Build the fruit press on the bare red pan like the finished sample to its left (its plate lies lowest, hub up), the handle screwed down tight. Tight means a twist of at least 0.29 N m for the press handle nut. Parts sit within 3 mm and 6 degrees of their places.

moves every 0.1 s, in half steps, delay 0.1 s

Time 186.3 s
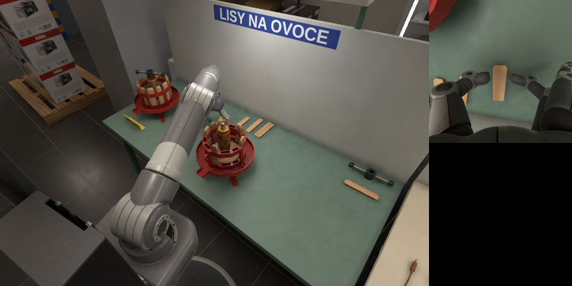C545 R485720510500600500412500548039t500467658i530622659m500530660r470623659e478619416

hold
R498512499
R498526499
R499536502
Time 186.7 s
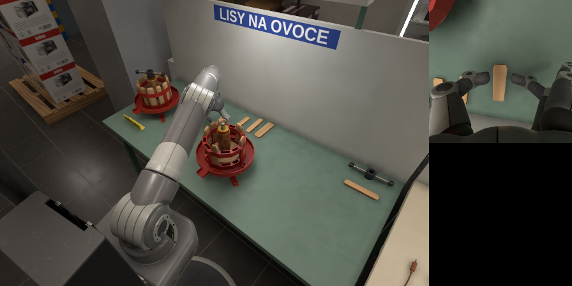C545 R485720510500600500412500548039t500467658i530622659m500530660r470623659e478620416

R499534502
R500528500
R500518500
R500510500
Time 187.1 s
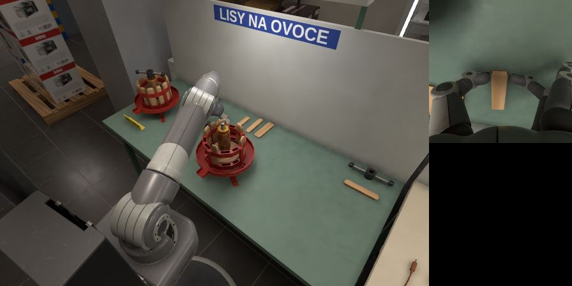C545 R485727510500600500412500548039t500467658i530622659m500530660r470623659e478624417

hold
hold
hold
Rt500506500i500502498m500495500r500502498
hold
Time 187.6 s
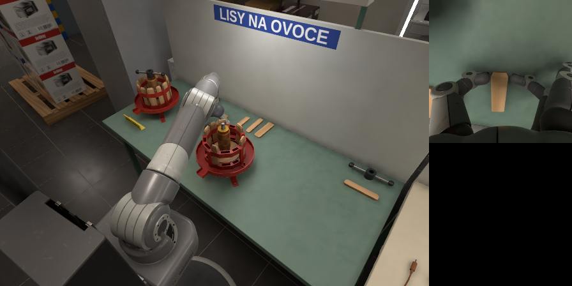C545 R485729510500600500412500548039t500467658i530622659m500530660r470623659e478625418

Rm500495500
Rt500503500i500503497m500495500
Rt500502500m500495500
Rt500498500m500499500
Rt500500499i500501499m500497498r500501499
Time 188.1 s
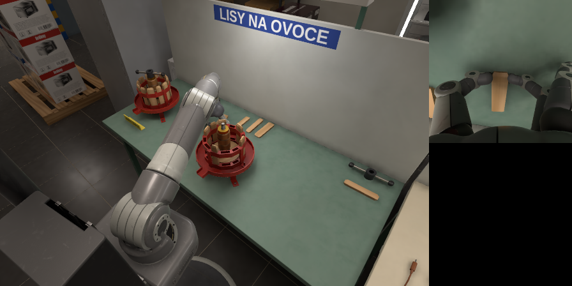C545 R485729510500600500412500548028t500473658i530621660m500524661r470622660e478625418

Ri500499501r500498502
R498500496t500502499i500497502m500496498r500496503e508498496
R494500488i500497502m500496499r500496503
R490500477i500497502r500497503
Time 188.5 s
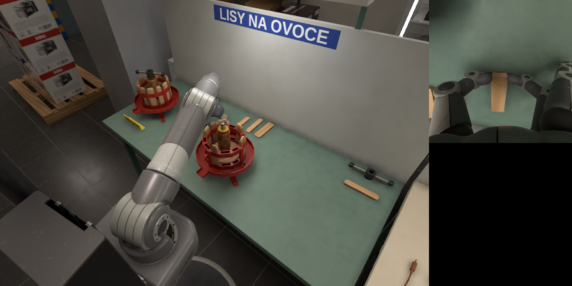C545 R485729509500600500412500548028t500472658i530619662m500523660r470619662e479624417

R482500465i500494504r500495504
R480500464i500493505r500496503
R485500470i500493504r500499501
R492496481i500495503
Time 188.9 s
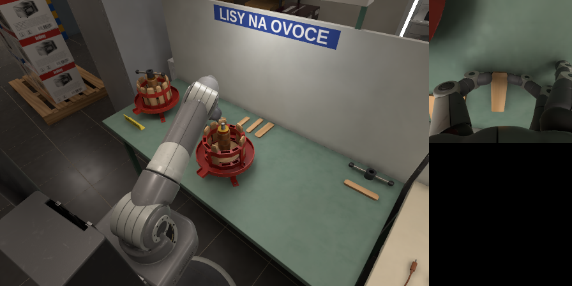C545 R482729503500600500412500548028t500472658i530613666m500523660r470613667e481617414

R494488488
R493472489
R493456487
R493440487
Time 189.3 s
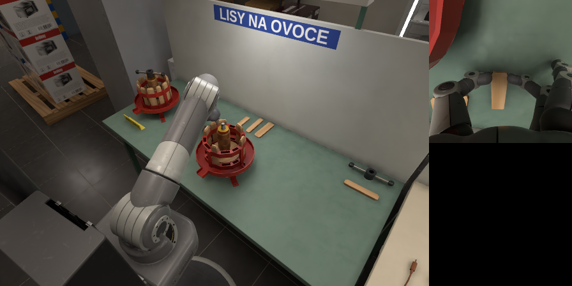C545 R480726500500600500412500548028t500472658i530608669m500523660r470614666e482611412

R495426491498500499500
R501422498
R505426509
R516440528
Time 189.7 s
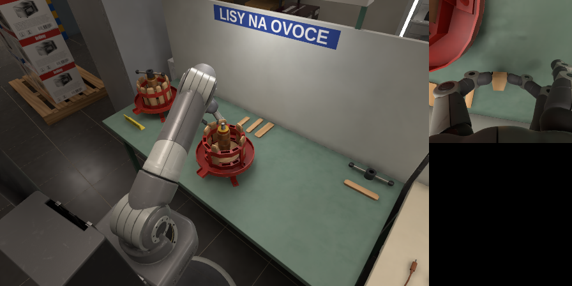C545 R479711498501600500412500547028t500472658i530608669m500523660r470614666e481601408

R528460552
R533478564
R532492563
R526500551
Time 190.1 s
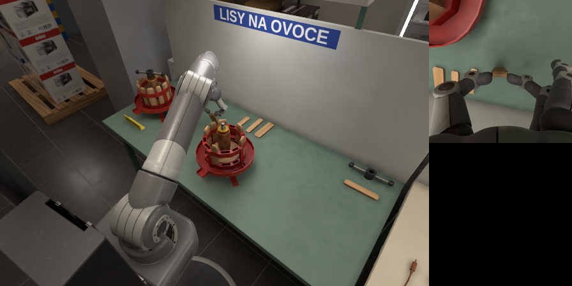C545 R484701508500600500412500548028t500472658i530608669m500523660r470614666e477608412

R518506532
R511506519
hold
hold
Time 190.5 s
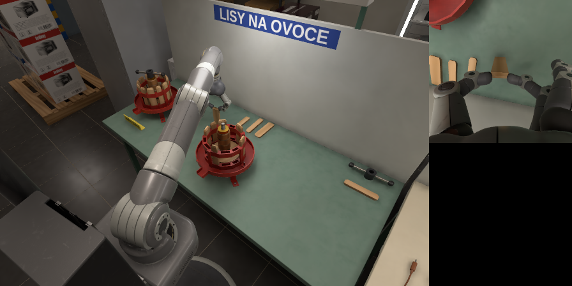C545 R489700515500600500412500548028t500472658i530608669m500523660r470614666e473621419

R500504500
hold
R500508500t500502499m500498499
R500514500t500501500m500499500r500501500
R500520500t500499500m500501500r500501500
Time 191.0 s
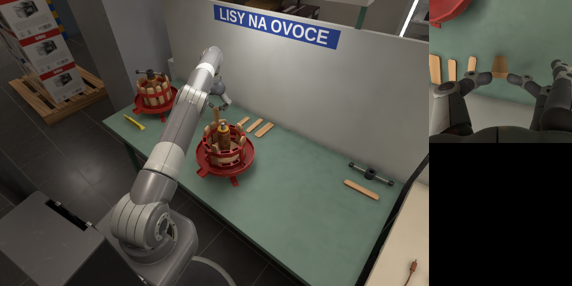C545 R489701516500600500412500548028t500472658i530608669m500523660r470614666e473622419

R498522499
hold
R500504497500502500500r500499501
R499488494500504500500m500498500
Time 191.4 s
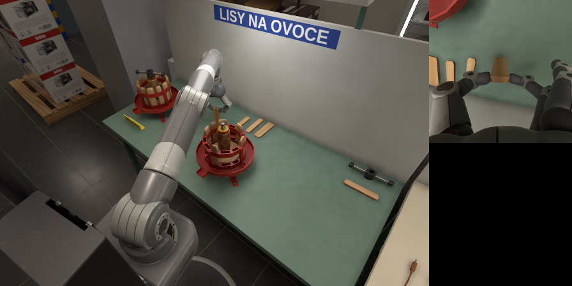C545 R489704516500600500412501548033t500470658i530608669m500526660r470615665e473623419

R499472492500508500500m500497500
R499458482500516500500t500502500i500508495m500499500r500503498
R497438462502532501500t500504499i500515489m500496498r500509492
R492424443502546501500t500505498i500507495m500495497r500505496e526390444
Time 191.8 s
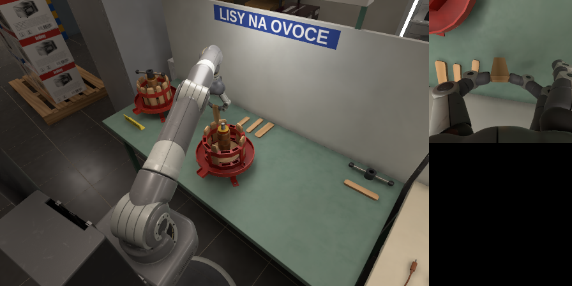C545 R488697512501600500418501557033t500469658i530612667m500526661r470616665e474616417

R490412431500556500500i500496503r500500499e517388437
R490410429499560502500r500497502
R490408426499562502500i500492505m500494498r500496503
R491406424497564500500i500492505r500492505
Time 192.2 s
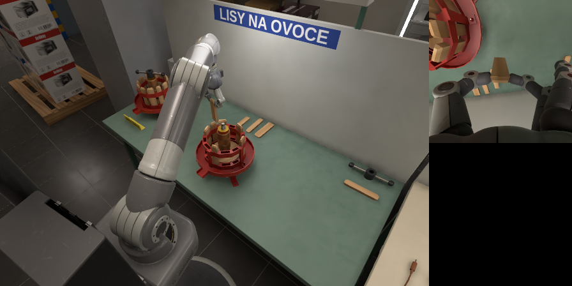C545 R486678498500600501449499586032t500471658i530612667m500526660r470616664e478591402

R491404424497564500500i500492505r500492505
R490406426499562502500i500492505r500492505
R491408424499562502500i500492504r500492505
R492412423499564502500i500495502r500492505
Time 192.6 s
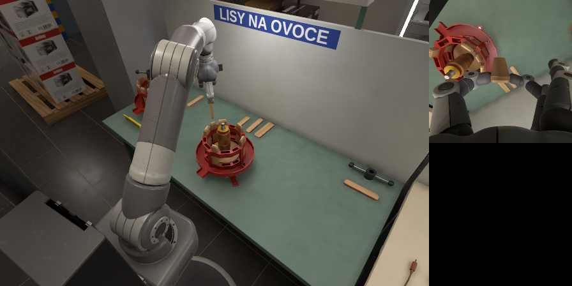C545 R484660483501600501489499599031t500471658i530604672m500526660r470608669e473571386

R494426417499564502500
R499440410496562502500
R505458400496562502500
R507476394499564502500
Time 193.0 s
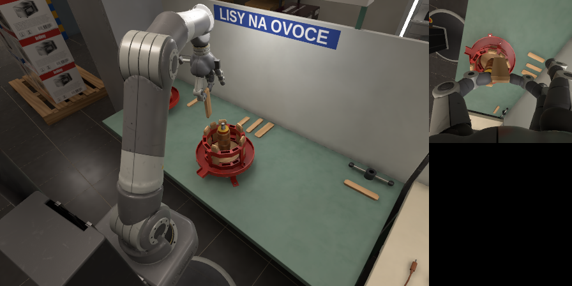C545 R483643464501600501537499593031t500471658i530599674m500526660r470600674e464558368

R511488386499564502500
R515496384499562502500t500503499i500501500r500501499
R519504392497562500500
R523514403497564500500i500501500
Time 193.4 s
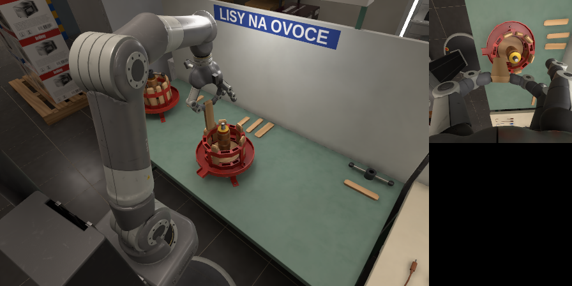C545 R486641436500600501580499560031t500471658i530600674m500526660r470600674e454550347

R535536439499562502500
R551558477499560502500
R553566501497550500500i500501499m500495498
R541558509498536499500
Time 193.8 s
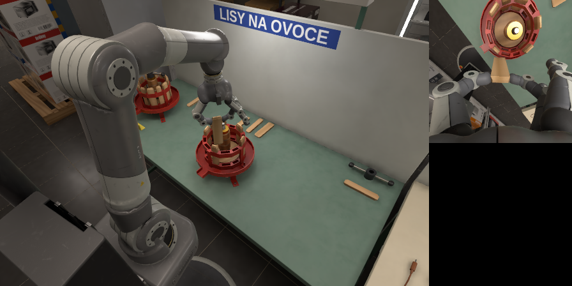C545 R494650425500600500599500517031t500471658i530600674m500526660r470601673e451548341

R521540506500520500500
R508524503
R502512501501500498500
R499506502501500498500i500501500r500501499
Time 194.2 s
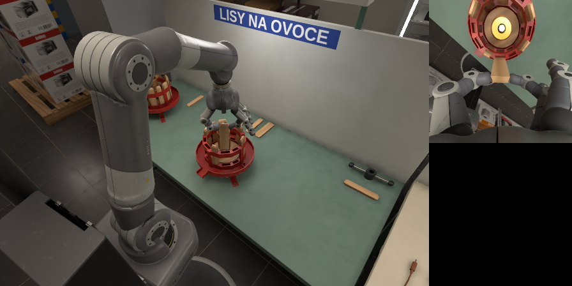C545 R499658426499600500600501504032t500471658i530601673m500526660r470601673e456550346

hold
hold
R500500500
hold
hold
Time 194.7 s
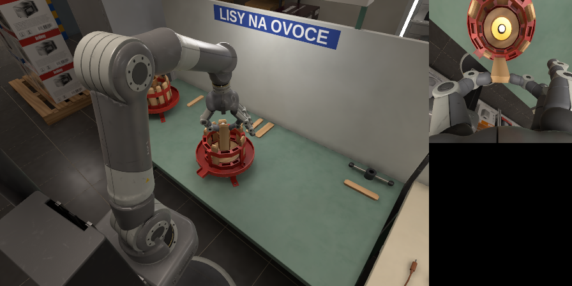C545 R498659426500600500600500504032t500471658i530602673m500526660r470602672e456550347

R500502500
R500506500
R499510502500500497500
R499514502
R499518502
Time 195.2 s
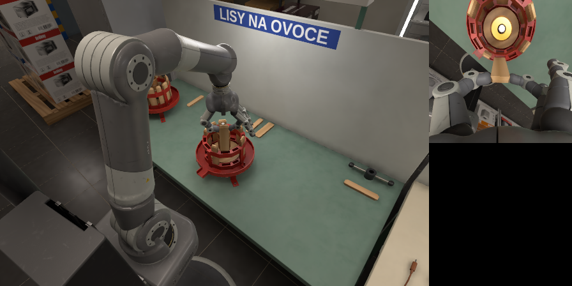C545 R499660427501600500600499504032t500471658i530602673m500526660r470602672e456550347

R500520500501500498500
R501518498
R500512500
R500506500
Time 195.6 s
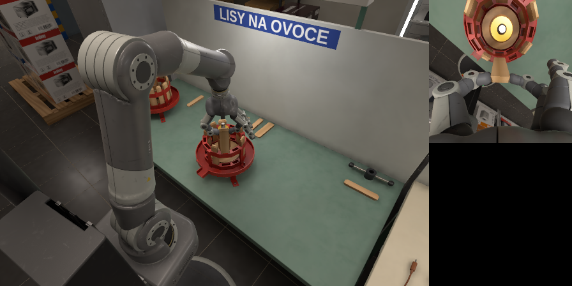C545 R498664427502600500600498504032t500471658i530602673m500526660r470602672e457550348

hold
hold
R500508497
R501520496503500500500
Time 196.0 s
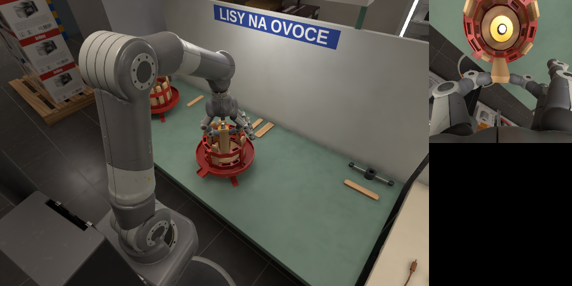C545 R498665427502600500600498504032t500471658i530602673m500526660r470602672e457550348

R501534496504500501500
R500544497
R501550498
R500550500
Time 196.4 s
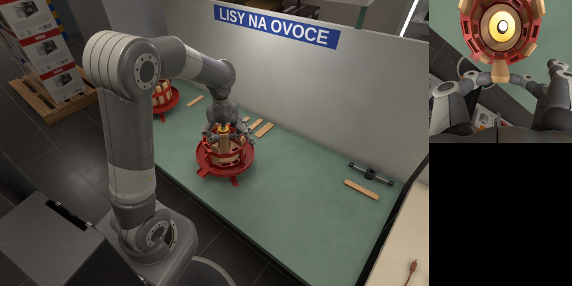C545 R498672426502600502600498504032t500471658i530602673m500526660r470602672e459551350

R500540500
R498526499
R500512500
hold
